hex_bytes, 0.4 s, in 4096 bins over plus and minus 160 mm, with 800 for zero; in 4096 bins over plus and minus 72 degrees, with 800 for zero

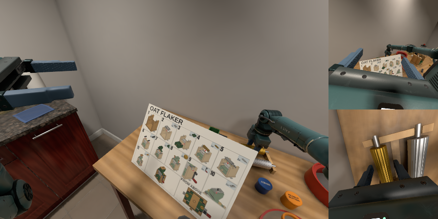R 453 533 427, -1 100 -1, -28 -1 -96, 58. L -190 83 239, 90 7 44, 43 12 -90, 110. Base. Camera 1436, 0 56 83, 100 0 0

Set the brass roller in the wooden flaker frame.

8097FE807800800800D6E800800800800800800000800800800
